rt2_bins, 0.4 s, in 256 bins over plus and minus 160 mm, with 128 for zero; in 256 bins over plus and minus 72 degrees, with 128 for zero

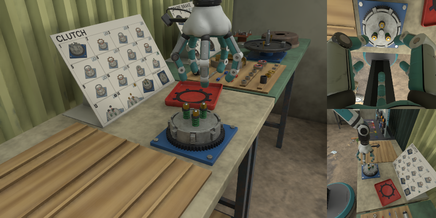R 541 -19 188, -1 0 -100, -81 -58 0, 90, tips 0 -53 147, 50 -16 146, 31 43 146, -31 43 146, -50 -16 146. Camera 331 532 398, 46 -76 -45, -87 -49 -6

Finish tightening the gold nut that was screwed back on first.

1 128 128 128 128 128 128 109 128 128 128 128 128 128 128 128 128 128 128 128 128 128 128
